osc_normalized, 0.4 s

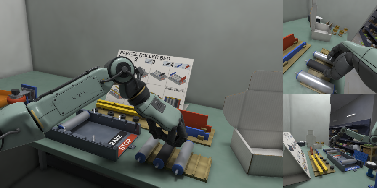R 591 -301 913, 31 5 -95, 12 -99 -1, 42, tips 20 26 149, 31 87 150, 8 87 150, -13 48 79. Camera 15 -529 1283, 81 46 -35, 51 -86 6

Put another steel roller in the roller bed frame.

[0.073, -0.319, -0.096, -0.004, 0.011, -0.004, 0.27, 0.000, 0.000, 0.000, 0.000, 0.000, 0.000, 0.000, 0.000, 0.000, 0.000, 0.000, 0.000]
